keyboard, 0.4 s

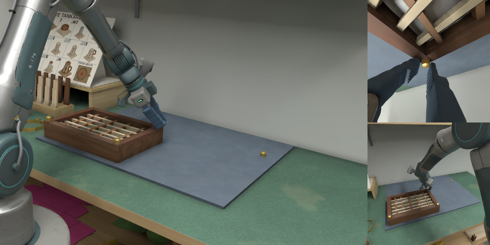R -50 420 1255, 52 82 24, -9 -23 97, 21. Base. Camera 506, 2 32 95, 100 -6 0

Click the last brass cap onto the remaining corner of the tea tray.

> r4
